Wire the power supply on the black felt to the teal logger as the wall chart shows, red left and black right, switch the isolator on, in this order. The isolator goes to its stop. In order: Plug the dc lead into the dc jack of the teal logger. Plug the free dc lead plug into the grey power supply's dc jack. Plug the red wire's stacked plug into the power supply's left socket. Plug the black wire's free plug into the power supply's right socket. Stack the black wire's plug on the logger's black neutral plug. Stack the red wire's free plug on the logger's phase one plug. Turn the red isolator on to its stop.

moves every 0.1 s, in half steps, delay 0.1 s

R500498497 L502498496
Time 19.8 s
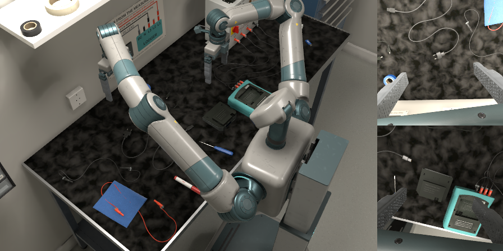C551 R522813576500600500553500585128e598761610 L425797539500600500447500415128e463749465

B499498496
B497494486
B494489473
B490483459
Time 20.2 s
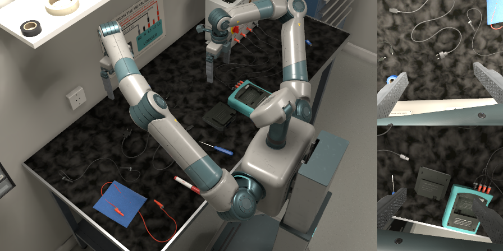C551 R528812578501600500557500582128e606761610 L430797546501600500444500417128e466749471

B487478447
B485474438
B483471431
B481469426
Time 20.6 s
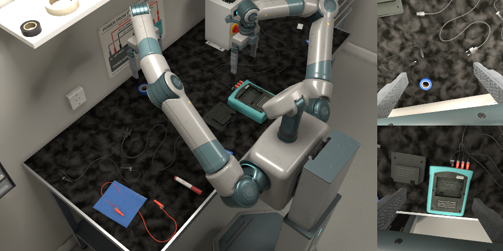C551 R562813591500600500570500571128e644761608 L460797577500600500430500429128e481749496

R501498496 B481469424
B481470425
B482471429
B484474436
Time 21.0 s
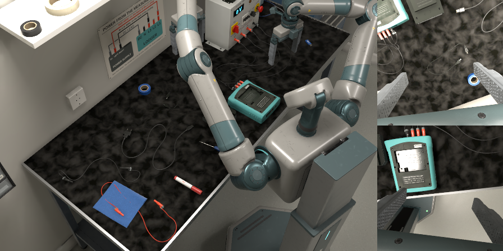C551 R606813598500600500584500554128e689761597 L503797606500600499416500446128e506749522

B487478445
B490482456
B493487469
B496493483
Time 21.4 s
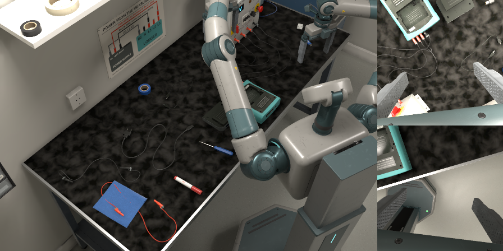C551 R633813597500600500591500542128e715760585 L532797619500600500409499458128e523749536

hold
hold
hold
hold
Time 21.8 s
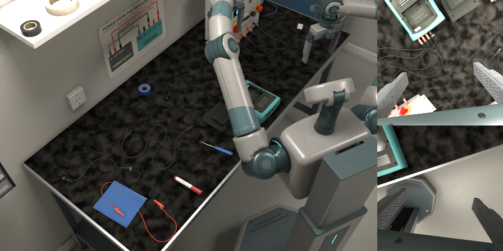C551 R634813597500600500591500541128e717760584 L533797619500600500409500458128e524749537

hold
hold
hold
hold
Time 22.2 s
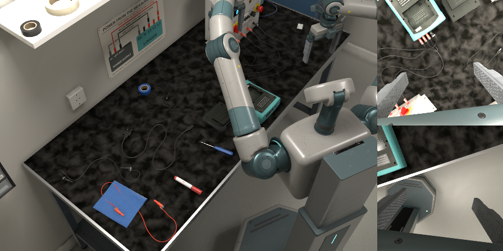C551 R635813597500600500591500541128e717761584 L534797620500600500409500459128e525749537

E502500
E518496
L501498496 E548490
E582483
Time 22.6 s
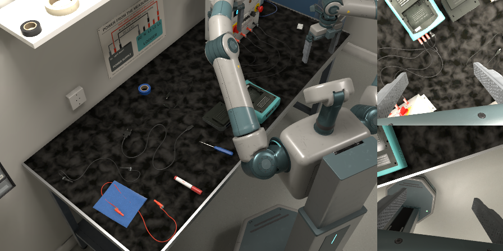C551 R635813597500600500591500541128e717761584 L534797619500600500409500458128e524749537

E609477
E620475
R499498497 E613476
E587482
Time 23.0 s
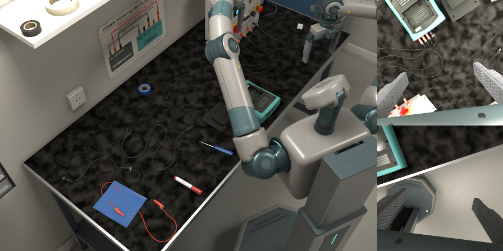C551 R635813597500600500591500541128e717761584 L534797619500600500409500458128e524749537

E552489
hold
hold
hold
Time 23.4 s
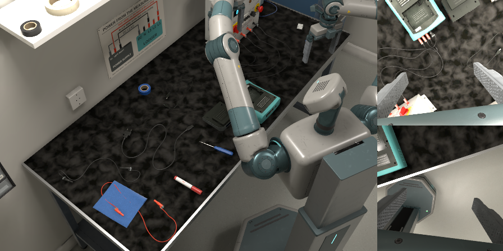C551 R635813597500600500591500541128e717761584 L534797619500600500409500458128e524749537

hold
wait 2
R486504493499498503495 L490508492500498500500
R471512488499496506481 L478520485500496500491
R445528481498492511500 L455542475500492500500
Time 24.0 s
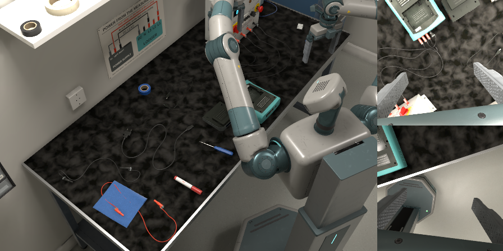C551 R634813596499600499591501542110e716761584 L533797619500600500409500458128e523749536

R419542475498488516482e465508528 L434562465500490500491
R395554468496484519500e453510534 L415580458502486499500e398518462
R380560464495480522482e443512540 L404590453502484499492e392528456
R374564461492480524500e436518545 L400596451502484499500
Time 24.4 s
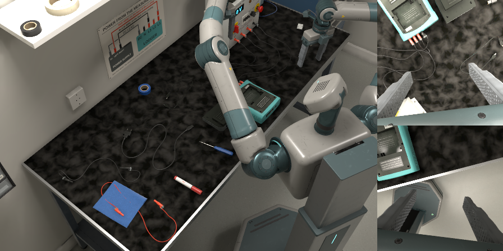C551 R621820593491600498587509548076e709762589 L522808614500600500412500452102e508751529

R370566459492480527482e431526548 L400598451500484500491e394550459
R372568458492480527500e426532551 L400598451500484500500
R372568458492480527482e421538552 L400598451500482500492
R372566458489480527500e416542551 L398598450500482500500
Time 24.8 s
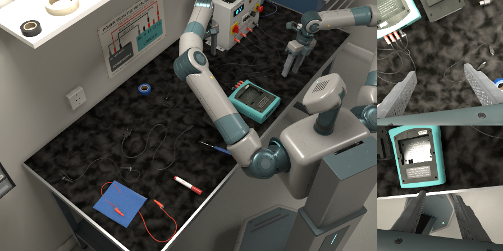C551 R599832587478597491579523557040e697766597 L505825607500600500417500444085e490758521

R373566459489480527482e415550549 L399598449500482500491e416568460
R384568462488482525500e421560547 L398598450500484500500e417576461
R399572466488482525489e433570544 L399600452500484500492e424574461
R426572475488484522500e459576539 L402598452500482500500e431572461
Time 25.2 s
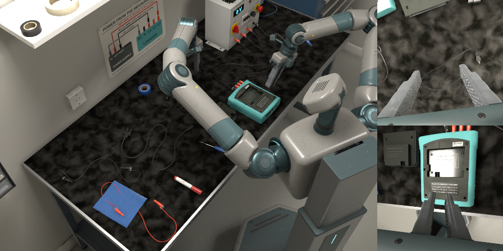C551 R578844580467592482568537563006e684774605 L488842599500600500423500436068e476768513

R452568481488486522494e480578532 L404596453500482500491e437576462
R478554488491488515500 L411590456500482500500
R491540494493492512500 L418584458500484500494
R498522497 L431572464501484502500
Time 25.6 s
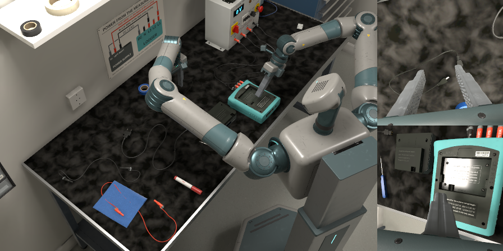C551 R570855578459587473558548566000e681785609 L472858591501600500430500428053e466779506

L441562469501486502497
L457544478501488502500
L470530484
L486516490500496500500
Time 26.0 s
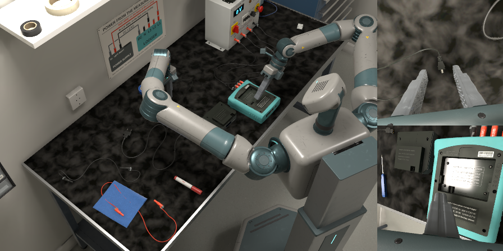C551 R570857577458586471556550566000e682786610 L462869587500600500436500423050e463785502

hold
L501500497
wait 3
R503498498
R505496497 L504494499
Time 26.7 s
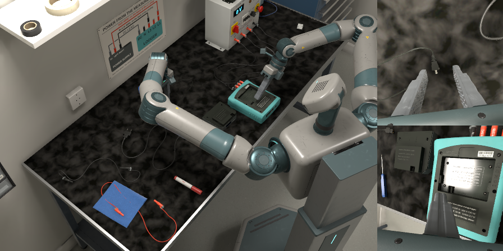C551 R570857577458586471557550566000e682786610 L460870586500600500437500422050e462785502

hold
hold
hold
hold
R509508499 L508504497500500500493
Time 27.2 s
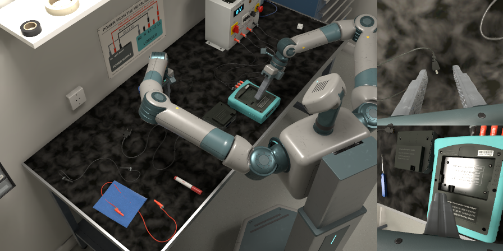C551 R570856577458586471557550566000e682786610 L461870586500600500437500422050e462785502

R516518502501498502500 L516510495498498501482
R520530501 L524520493
R521534503 L529526493e494528506
R514532500 L524528493
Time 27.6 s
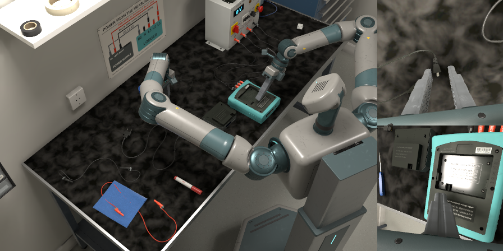C551 R572860578457586471556550566000e684789610 L463872586500600499437500422032e462786502

R506528498 L516526495
R501520497 L508520497
R501516497 L503518498500498500497
L502514499500498500497
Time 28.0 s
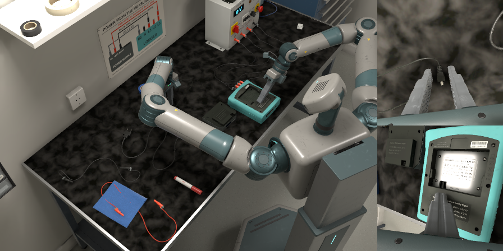C551 R573863578457586472555550567000e685791610 L466877585500600499438499422032e461790502

L500512500
hold
hold
hold
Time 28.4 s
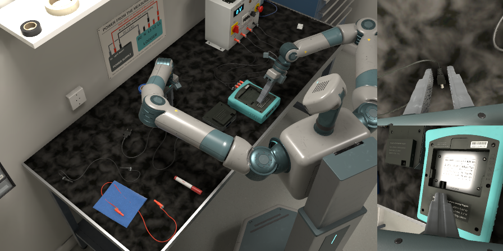C551 R573863578457585471555550566000e685791610 L466878585500600500438500421029e461790503

hold
hold
L500498500
R499518496 L500496500
L500494500
L502494499500500500471
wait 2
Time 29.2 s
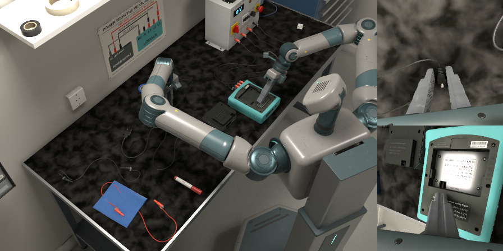C551 R573863578457585471555550566000e685791610 L466878585500600499438499421014e461790503

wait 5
L497500499
hold
hold
hold
L502490499
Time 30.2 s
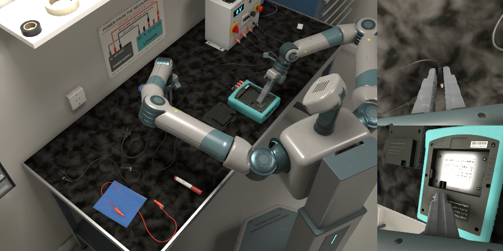C551 R573863578457586471555550566000e685791610 L465878585500600499438499421014e461790503

L502478499500498500500
L507458500498488501500
L515440497495472503500
L529426497490448507500e529450526
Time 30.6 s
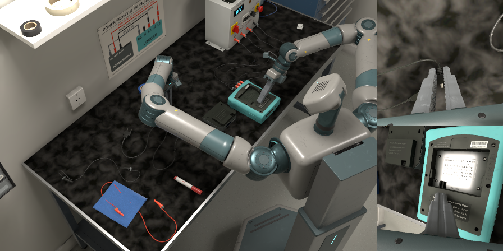C551 R573863578457586471555550566000e685791610 L466872585499600499443499418014e462788502

L543422496484426508500e540442539
L555422497480406506500e549440549
L564428496476394504500
L577442497474388500500
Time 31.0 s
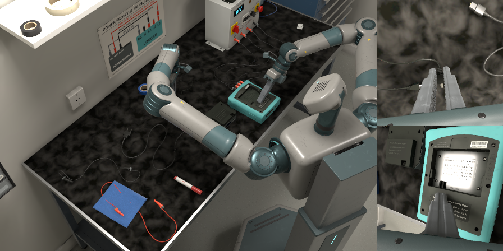C551 R573863578457586471555550566000e685791610 L474860584499599488489488401014e469778509

L587458501474386498500e535496553
L597476506475386495500e527508545
R499520496 L604490508476386489500e519514536
L610498511480386484500e512506521
